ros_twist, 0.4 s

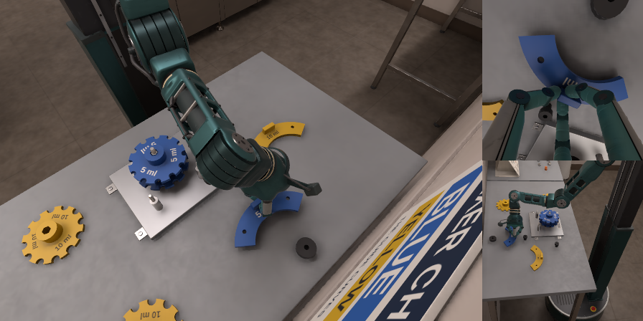R 510 -22 44, 1 0 -100, -8 -100 0, 9, tips 0 -12 150, 11 7 151, -12 7 151. Base. Camera 663 -193 575, -42 32 -85, 65 76 -3

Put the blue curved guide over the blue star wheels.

twist: {linear: {x: -0.005, y: -0.008, z: 0.189}, angular: {x: -0.10, y: -0.86, z: 0.13}}
gripper: {position: 0.028}
thumb: {thumb_x: 0.000, thumb_y: 0.000, thumb_z: 0.000}
index: {index_x: 0.000, index_y: 0.000, index_z: 0.000}
middle: {middle_x: 0.000, middle_y: 0.000, middle_z: 0.000}
cmd_vel: {linear: {x: 0.000, y: 0.000}, angular: {z: 0.000}}
